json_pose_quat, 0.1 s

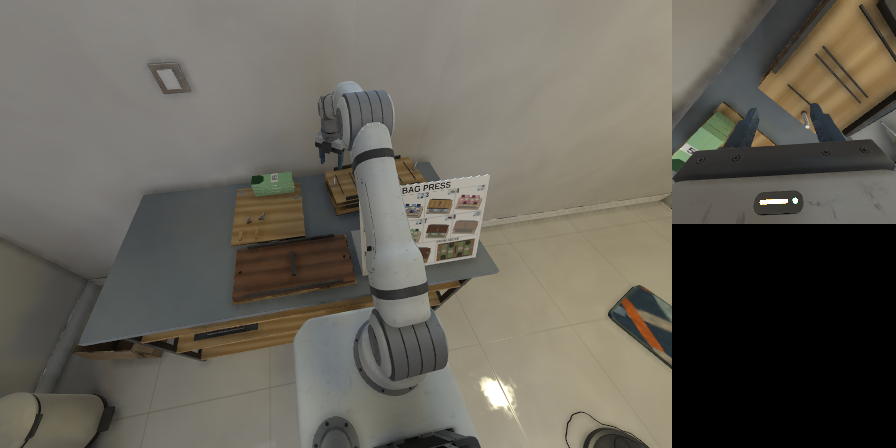R 742 21 151, 0 0 -100, -61 -79 0, 67. Base. Head -10 53. Camera -4 137 755, 59 -11 -80, -18 -98 0
{"arm": {"position": [0.742, 0.021, 0.151], "rotation": [0.001, -0.946, 0.324, -0.002], "gripper": 0.067}, "base": [0.000, 0.000, 0.000], "head": [-0.178, 0.929]}

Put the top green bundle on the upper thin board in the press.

{"arm": {"position": [0.754, 0.085, 0.151], "rotation": [0.002, -0.866, 0.500, -0.001]}}
